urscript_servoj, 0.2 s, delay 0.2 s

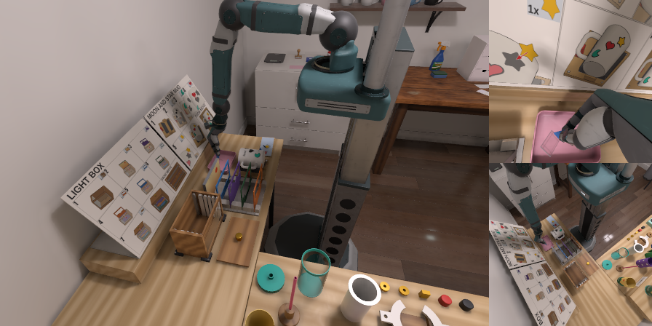R joints -4 76 97 -5 40, 510 67 87, -31 36 -88, 76 -46 -46, 0, tips 15 42 124, 16 52 126, 6 45 63. Torso joints 936. Base. Camera 39 922 849, 28 -71 -65, -94 -33 -5
servoj([-0.0741, 1.3198, 1.6954, -0.0881, 0.6954])
rq_move(255)
set_thumb([0.015, 0.042, 0.124])
set_index([0.016, 0.052, 0.126])
set_middle([0.006, 0.045, 0.063])
set_torso([0.936])
set_base([0.000, 0.000, 0.0000])

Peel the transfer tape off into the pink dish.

servoj([-0.0456, 1.3728, 1.5369, 0.3183, 1.2862])
set_thumb([0.018, 0.055, 0.119])
set_index([0.019, 0.039, 0.120])
set_middle([0.006, 0.044, 0.063])
set_base([0.000, 0.000, 0.0001])
